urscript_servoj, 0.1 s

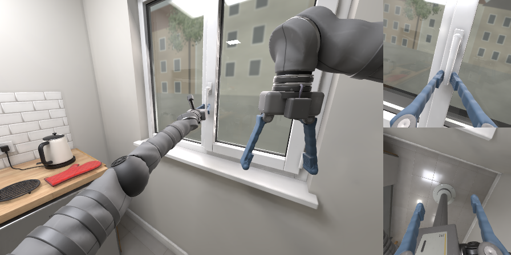R joints 134 34 -94 94 -102 136 -166, 426 -142 1306, 0 0 -100, 0 -100 0, 124. L joints 95 -1 -70 23 18 -8 63, 951 34 1366, 94 -29 16, -31 -95 8, 17. Camera 114 13 1475, 96 12 -27, 13 -99 0
servoj([2.3470, 0.5852, -1.6451, 1.6436, -1.7723, 2.3705, -2.8899]) # right
rq_move(0) # right
servoj([1.6663, -0.0131, -1.2158, 0.4076, 0.3169, -0.1384, 1.0984]) # left
rq_move(220) # left

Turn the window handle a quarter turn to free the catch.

servoj([2.3493, 0.5922, -1.6441, 1.6505, -1.7719, 2.3716, -2.8883]) # right
servoj([1.6673, -0.0005, -1.1966, 0.5218, 0.5109, -0.2098, 1.1876]) # left
rq_move(255) # left
